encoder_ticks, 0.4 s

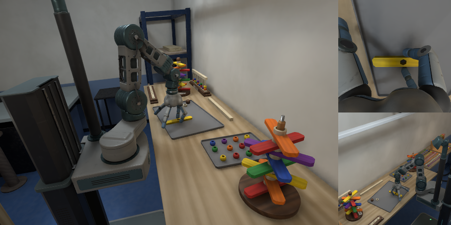R joints -65 34 1 139 0 40 69, 348 278 25, 0 0 -100, 78 -63 0, 148, tips 0 -126 136, 41 0 158, 0 41 157, -126 0 136. Torso joints 589. Base. Camera 177 -643 498, 14 90 -42, 98 -19 -8
1313,2439,2059,3629,2045,2505,2837,148,0,-126,136,41,0,158,0,41,157,-126,0,136,589,0,0,2048

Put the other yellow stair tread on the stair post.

1313,2439,2059,3630,2045,2505,2837,141,0,-126,135,34,0,160,0,33,159,-126,0,136,589,0,0,2048
